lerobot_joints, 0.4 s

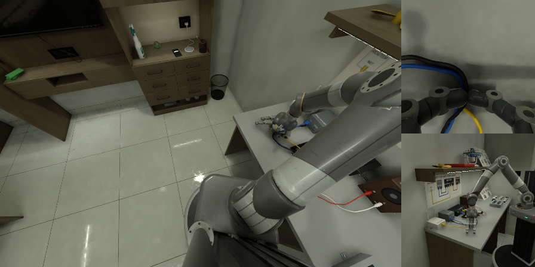R joints 43 33 21 111 -27 44 -74, 522 -212 18, 3 3 -100, 65 76 4, 0, tips 0 -13 158, 30 115 165, 0 7 160, -30 114 166. Torso joints 668. Base. Camera 7 168 742, 51 9 -86, 18 -98 0
{"j1.pos": 43.4, "j2.pos": 33.3, "j3.pos": 21.3, "j4.pos": 111.2, "j5.pos": -26.7, "j6.pos": 43.8, "j7.pos": -74.3, "grip.pos": 0, "thumb_x.pos": 0.0, "thumb_y.pos": -13.1, "thumb_z.pos": 158.4, "index_x.pos": 30.3, "index_y.pos": 115.0, "index_z.pos": 165.0, "middle_x.pos": 0.0, "middle_y.pos": 7.4, "middle_z.pos": 160.3, "ring_x.pos": -30.3, "ring_y.pos": 113.7, "ring_z.pos": 166.3, "t1.pos": 668.4, "forward.pos": 0.0, "left.pos": 0.0, "turn_left.pos": 0.0}

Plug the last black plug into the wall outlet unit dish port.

{"j1.pos": 44.5, "j2.pos": 30.7, "j3.pos": 22.2, "j4.pos": 111.7, "j5.pos": -26.0, "j6.pos": 46.3, "j7.pos": -76.2, "grip.pos": 0, "thumb_x.pos": 0.0, "thumb_y.pos": -6.5, "thumb_z.pos": 154.3, "index_x.pos": 30.3, "index_y.pos": 105.6, "index_z.pos": 171.4, "middle_x.pos": 0.0, "middle_y.pos": -2.7, "middle_z.pos": 154.2, "ring_x.pos": -30.3, "ring_y.pos": 105.2, "ring_z.pos": 171.9, "t1.pos": 668.4, "forward.pos": 0.0, "left.pos": 0.0, "turn_left.pos": 0.0}
